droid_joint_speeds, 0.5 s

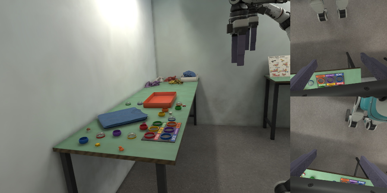R joints -3 138 40 91 -36 112 -148, 312 -307 449, 0 0 -100, 0 100 0, 128. L joints 148 2 -125 62 -28 99 -135, 436 37 407, 0 0 -100, 0 100 0, 128. Torso joints 318. Base. Camera 593 937 485, 29 -93 -24, -96 -27 -9

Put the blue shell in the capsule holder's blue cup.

[0.02, -0.01, 0.00, 0.01, 0.00, 0.01, 0.01, 0.00, 0.01, 0.01, 0.00, 0.02, 0.00, 0.00, 0.01, 0.00, 0.000, 0.226, -0.021, -0.375]
